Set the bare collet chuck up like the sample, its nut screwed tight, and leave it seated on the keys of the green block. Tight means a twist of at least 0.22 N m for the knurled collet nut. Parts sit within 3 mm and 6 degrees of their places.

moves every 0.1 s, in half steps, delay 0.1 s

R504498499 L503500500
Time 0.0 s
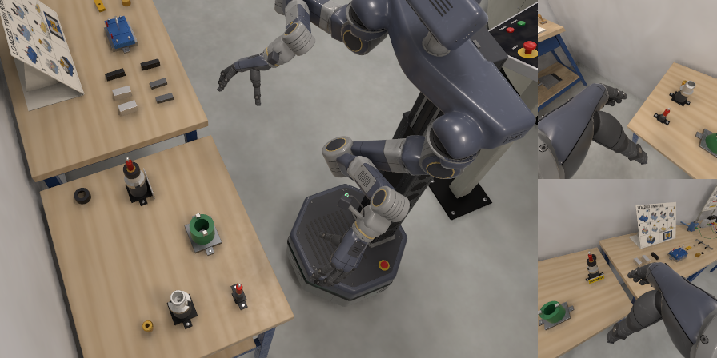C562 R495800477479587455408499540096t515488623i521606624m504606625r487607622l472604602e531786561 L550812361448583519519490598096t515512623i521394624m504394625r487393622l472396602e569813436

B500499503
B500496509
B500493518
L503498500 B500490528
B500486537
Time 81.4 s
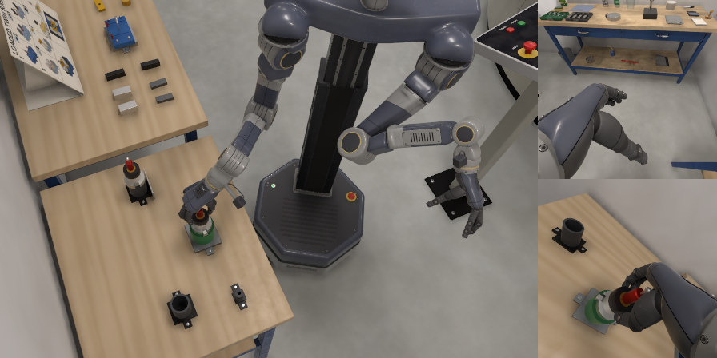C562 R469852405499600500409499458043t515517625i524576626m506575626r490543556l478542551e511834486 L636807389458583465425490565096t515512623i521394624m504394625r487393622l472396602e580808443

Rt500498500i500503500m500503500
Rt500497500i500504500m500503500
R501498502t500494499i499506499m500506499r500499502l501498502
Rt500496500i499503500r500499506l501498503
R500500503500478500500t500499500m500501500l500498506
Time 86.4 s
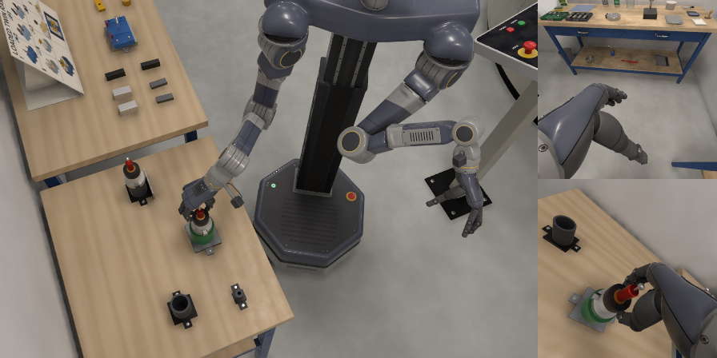C562 R468852407499600500409499459036t511521624i524576626m505567624r490543556l478542551e511834487 L635807389458583465425490565096t515512623i521394624m504394625r487393622l472396602e580808443

R508496494t501498500i500503500m500503500
R509476495500490500500t502497500i500503500m501504500
R506452498500480500500t504493500i500507500m501509500r500499502l500499501
R504434502500472500500t504489500i500510500m501515500r500499504l501497503
R504426505499468498500t502492501i500505500m501512501l500499504
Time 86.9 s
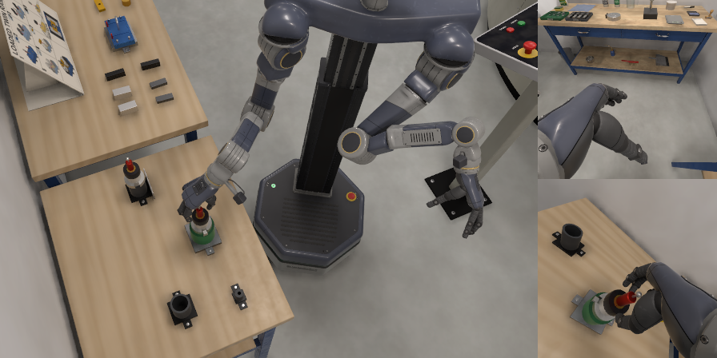C562 R469843405499600500415499448055t514512624i524585626m506579624r490542558l478541552e508833485 L636807389458583465425489565096t515512623i521394624m504394625r487393622l472396602e580808443

R503428510496470495500r500499506l500500505
R508436519495474494500r500499505l501499504
R519446531491474492500t501501500i500499500r500499505l501500503
R529452547488470489500r500500502l500500502
R535460560490470488500r500500501l500500502
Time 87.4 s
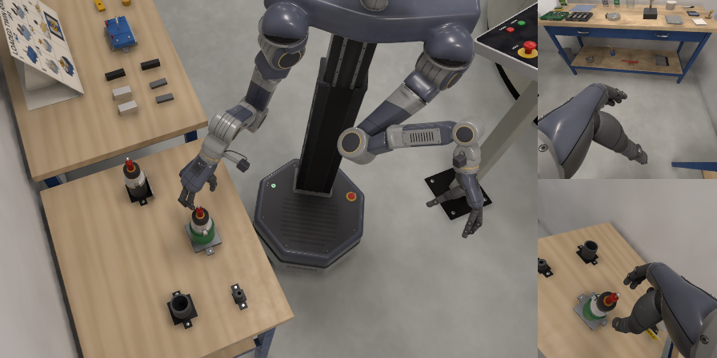C562 R472828410505600494430499429062t515508625i524586626m506585625r490540565l479540558e503832484 L635807389458583465425490565096t515512623i521394624m504394625r487393622l472396602e580808443

R538468564491470486500r500500501
R541478567491470486500
R541486567493470488500
R533492555495476488500
R525496539498484491500
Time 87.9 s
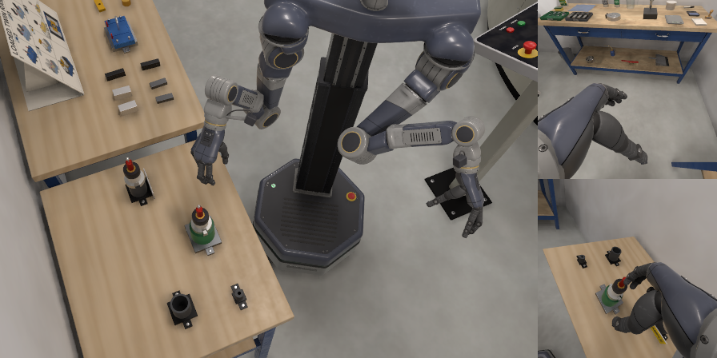C562 R483821429519597489454499411062t515509625i524585626m506585625r490540566l478540559e514834490 L636807389458583465425490565096t515512623i521394624m504394625r487393622l472396602e580808443

R514500522499492496500
hold
hold
hold
hold
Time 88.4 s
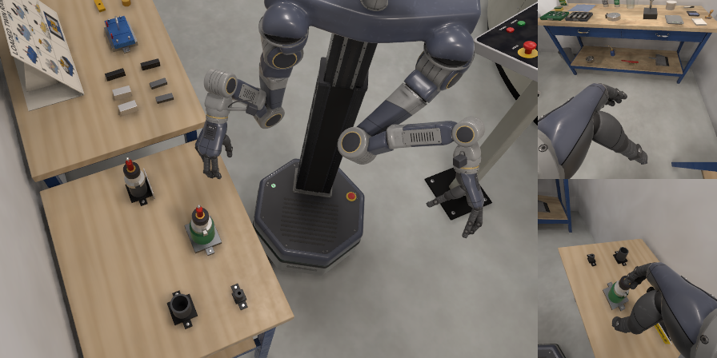C562 R485821431521597489457499410062t515509625i524585626m506585625r490540566l478540559e516835490 L636807389458583465425490565096t515512623i521394624m504394625r487393622l472396602e580808443

hold
hold
hold
hold
hold
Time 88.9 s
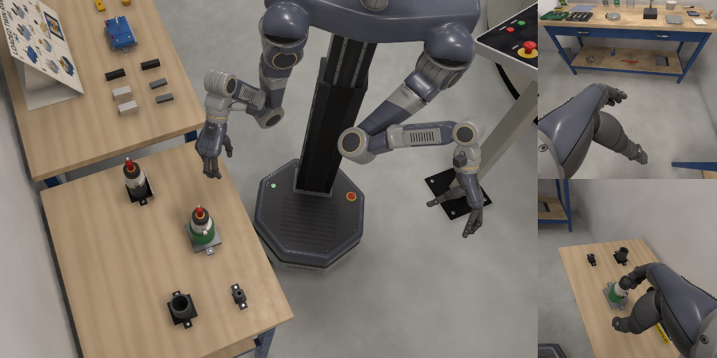C562 R485821431521597489457499410062t515509625i524585626m506585625r490540566l478540559e516835490 L636807389458583465425490565096t515512623i521394624m504394625r487393622l472396602e580808443

hold
hold
hold
hold
hold
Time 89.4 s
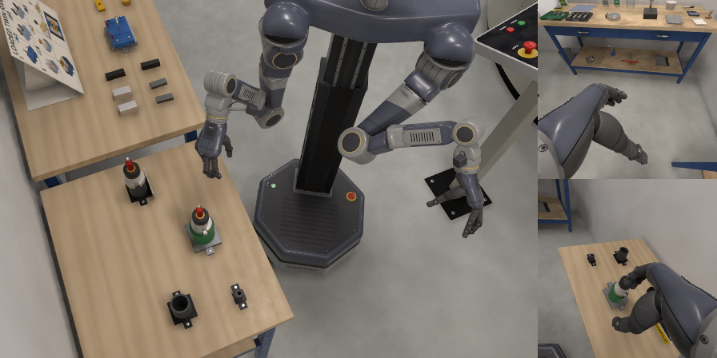C562 R485821431521597489457499410062t515509625i524585626m506585625r490540566l478540559e516835490 L636807389458583465425490565096t515512623i521394624m504394625r487393622l472396602e580808443

done
